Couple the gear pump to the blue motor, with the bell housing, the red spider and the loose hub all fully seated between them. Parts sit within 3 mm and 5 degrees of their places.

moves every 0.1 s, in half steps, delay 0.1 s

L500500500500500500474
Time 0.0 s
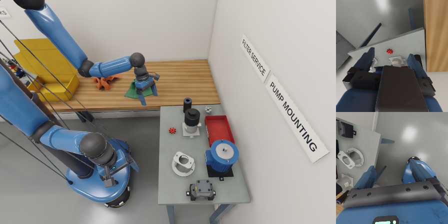C549 R453667308521597494415516449094e370634342 L469667417517596476555511583094e382630444

R504494504500500496500 L502496508502504498500
R508482508497500490500 L507492520502512494500
R515466517493500482500 L514484539505524488500
R524448527490500475500 L522474563509536479500
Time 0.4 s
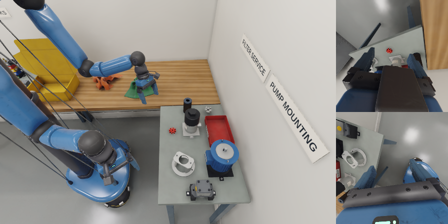C549 R454665309527596492416519449094e369634342 L470666420519595476561508579090e382630445

R528434532492500468500 L525466581512546473500
R524428537494500466500 L525464591518552473500
R520426535494498466500 L523462593522554473500
R516430533496498468500 L519460593522552473500
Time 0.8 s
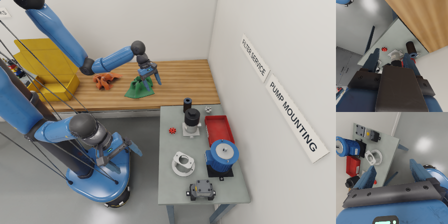C549 R460650317549586487423536448094e363634344 L476659438529593478585486551068e383630449

R512442527498500474500 L514462595526552472500
R507462518499500484500 L508462596528552472500
R503480510500498492500 L502462596531550476500
L499462594535548478500
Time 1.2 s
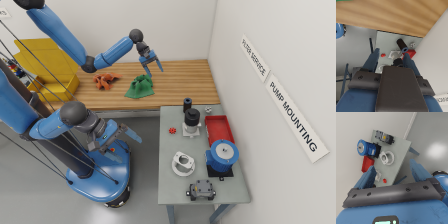C549 R462639322562577486430547446094e358634345 L478650459541590483591460510068e383630454

L495462594537548478500
L490464595539548480500
L483464593541548482500
L479462591543546483500
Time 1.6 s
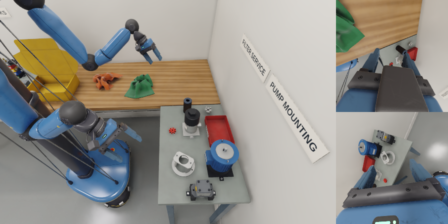C549 R462639322563577486430547446094e358634345 L476642481550586491579450464068e382630460

L473462590545544487500
L471462588545544489500
L467464586548542491500
L463464584550540493500
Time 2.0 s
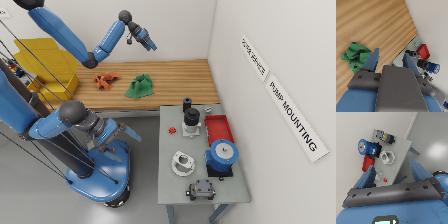C549 R462639322563577486430547446094e358634345 L470633501557582501555463425068e380629465

L461464578548538495500
L460466572546536497500
L469474556536528500500
L480484535524518501500
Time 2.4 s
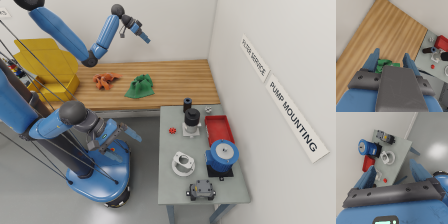C549 R462639322563577486430547446094e358634345 L461626518562578513530492405068e377629469

L489492519514508501500
hold
L500500500500500500500
hold
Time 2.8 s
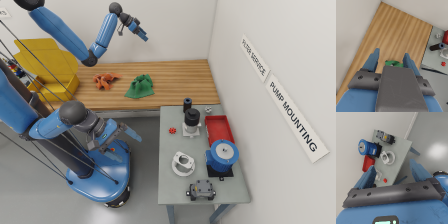C549 R462639322563577486430547446094e358634345 L459624521562577516524500403068e377629470

hold
B502500498
R500498500 B506499491
B512497483
L506500498 B518496475
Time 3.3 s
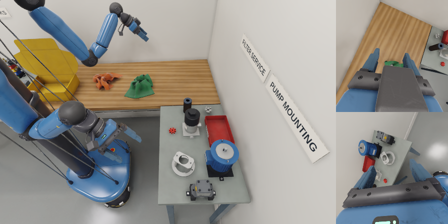C549 R462638321563577486430547447094e358634345 L461624520563576515523500403068e379629470

B523495468
B527494461
B531493456
B533492452
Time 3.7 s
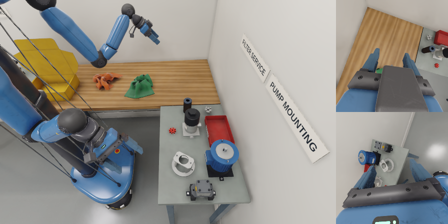C549 R465638309561577480425547454094e364634342 L483624507564577508513500401068e396629465

B535492450
B536492448
B536491448
B534491449
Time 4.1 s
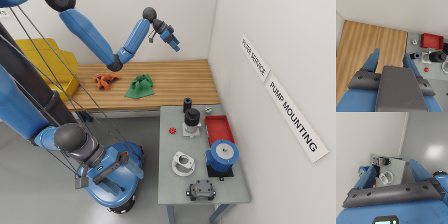C549 R466638289557577470419547466094e371634338 L515624482564577498498500400068e423629454

B532492452
B530493456
B527494462
B522496469
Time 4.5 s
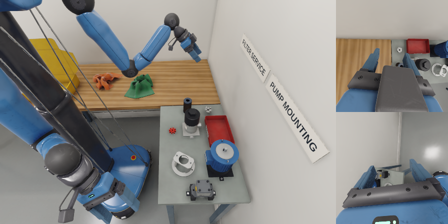C549 R464639269552577462414547479094e378634332 L542624452563577489483500401068e446629439

B516497476
B511498483
B506499491
hold
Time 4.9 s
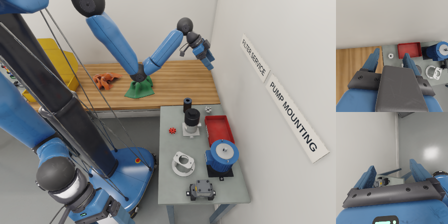C549 R462639259548577458413547486094e381634329 L554624435562577484475500403068e457629430

hold
hold
hold
hold
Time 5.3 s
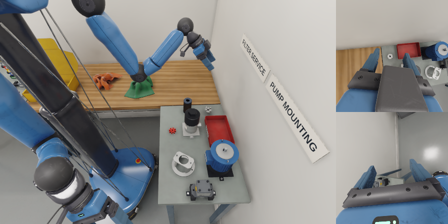C549 R461638259549577458413547486094e381634329 L554624435562577484475500403068e457629429

hold
R500504500 L500504500
R498514500e500514500 L498514500e500514500
R498526500e502532498 L498526500e502530500
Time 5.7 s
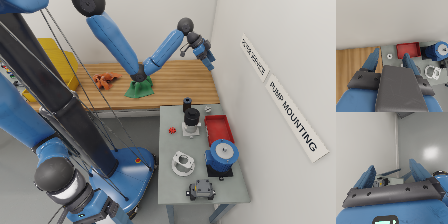C549 R462639259548577458413547486094e381634329 L555625435562577484475500403068e457629429

R500538500e500540500 L500538500e502540500
R502548500e496540502 L502548500e496542498
R502550500e496540504 L500550500e494542498
R500544500e498540502 L500544500e496542500
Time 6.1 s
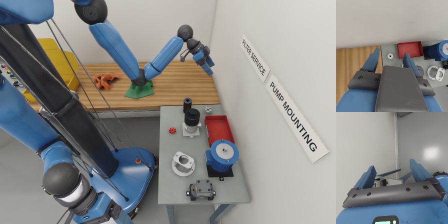C549 R462647259548577458413547486094e380642329 L554633435562577484475500403068e457637429

R498540500e500540500 L500540500e500540500
R498538500e500540500 L498538500e500540500
R500536500e500540500 L498536500e500540500
R500536500e502540498 L500536500e502538500
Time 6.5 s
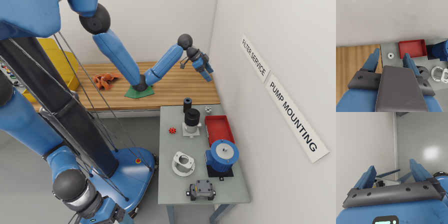C549 R461657259548577458413547486094e380651329 L554643435562577484475500403068e456646429

R500538500e502540500 L500538500e502540500
R500540500e500540500 L500540500e500540500
R500538500e500540500 L500538500e500540500
R500534500e502540498 L500534500e504538500
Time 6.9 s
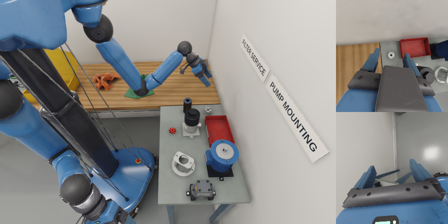C549 R462666259548577458413547486094e380660329 L554652435562577484475500403068e457655429

R500524500e506540494 L500524500e508536502
R500512500e506524496 L500512500
R500502500 L500502500
hold
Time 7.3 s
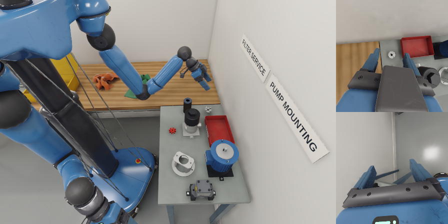C549 R462672259548577458413547486094e381667328 L554657435562577484475500403068e458663429

hold
hold
L502506500500506500500
L504514500500516500500
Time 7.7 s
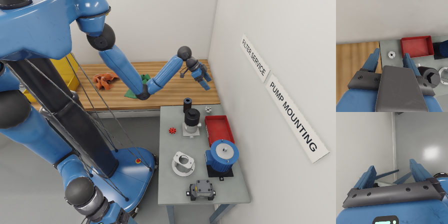C549 R461671259548577458413547486094e381667328 L554657435562577484475500403068e458662429

L506524502500528500500
L506536502500540500500
L506542502500548500500
L506544502500550500500
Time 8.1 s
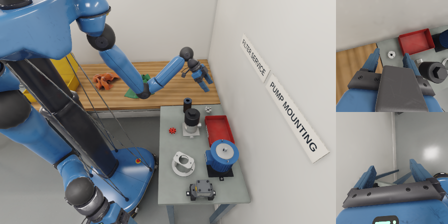C549 R462671259548577458413547486094e381667328 L556662435557577471455500411068e459662432

L508544504500552500500
L508546504500552500500
L506544504500552500500
L504544504500552500500
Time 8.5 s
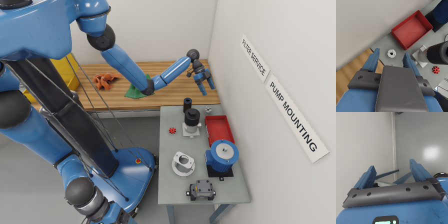C549 R462671259548577458413547486094e381667328 L557673435541577451424500435068e465658437

L504544504500552500500
L504544506502552500500
L504546508502550500500
L504544506502548500500
